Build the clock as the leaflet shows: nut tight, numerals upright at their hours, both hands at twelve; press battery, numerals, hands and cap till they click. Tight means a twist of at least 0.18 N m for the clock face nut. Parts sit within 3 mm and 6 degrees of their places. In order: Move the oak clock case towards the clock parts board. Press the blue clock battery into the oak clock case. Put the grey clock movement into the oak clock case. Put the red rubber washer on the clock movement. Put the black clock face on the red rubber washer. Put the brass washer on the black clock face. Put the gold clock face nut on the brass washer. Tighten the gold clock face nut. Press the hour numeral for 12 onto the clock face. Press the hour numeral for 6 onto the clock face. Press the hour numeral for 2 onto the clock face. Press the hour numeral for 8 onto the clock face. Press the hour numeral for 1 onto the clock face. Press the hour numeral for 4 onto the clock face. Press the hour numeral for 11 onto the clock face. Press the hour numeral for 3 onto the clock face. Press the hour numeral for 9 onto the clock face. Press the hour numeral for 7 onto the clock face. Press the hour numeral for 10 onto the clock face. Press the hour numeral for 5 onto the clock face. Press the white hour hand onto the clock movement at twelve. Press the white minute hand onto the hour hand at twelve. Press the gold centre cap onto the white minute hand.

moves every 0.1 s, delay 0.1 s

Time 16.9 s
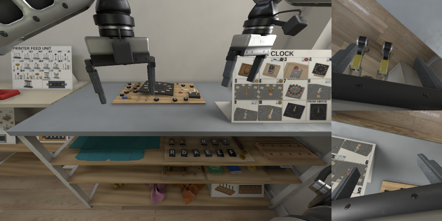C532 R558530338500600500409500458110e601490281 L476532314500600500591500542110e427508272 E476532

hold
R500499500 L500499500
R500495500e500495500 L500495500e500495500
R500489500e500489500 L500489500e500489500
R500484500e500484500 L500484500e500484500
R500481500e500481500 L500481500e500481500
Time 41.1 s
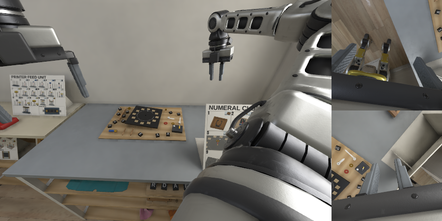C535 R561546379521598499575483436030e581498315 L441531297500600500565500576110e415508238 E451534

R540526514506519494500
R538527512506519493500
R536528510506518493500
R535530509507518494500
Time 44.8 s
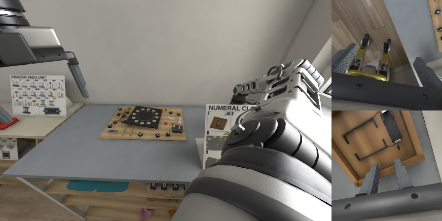C535 R605616386510600500467503406030e585526324 L441531297500600500565500576110e414508238 E451534

R495502503503539503500
R495501503503539503500
R495501503502538503500
R495501503501538503500
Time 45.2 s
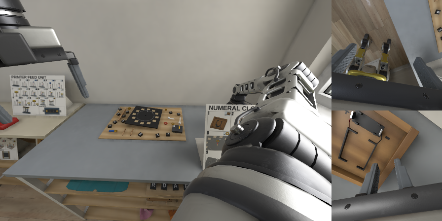C535 R603616387506600500425504434030e585528325 L441531297500600500565500576110e414508238 E451534

R495501504501537503500
R495501503501533502500
R496500502501526502500
R498500501500514501500
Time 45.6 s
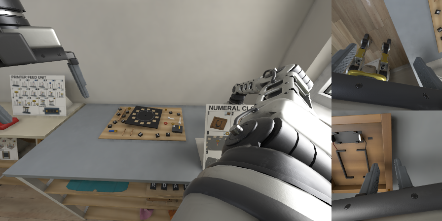C535 R600616388501600500400501491030e584529326 L441531297500600500565500576110e414508238 E451534

hold
hold
hold
R500506500
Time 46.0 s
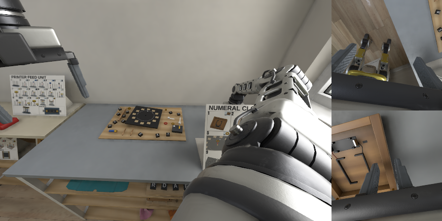C535 R600617389500600500400500503030e584530326 L441531297500600500565500576110e415508238 E451534

R501511500
R501513500
R500512500
R500511500
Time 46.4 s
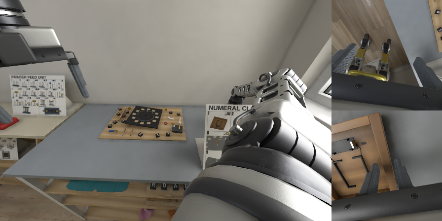C535 R600621389500600500400500503030e583532327 L441531297500600500565500576110e414508238 E451534

R500510500
R500506500
hold
hold
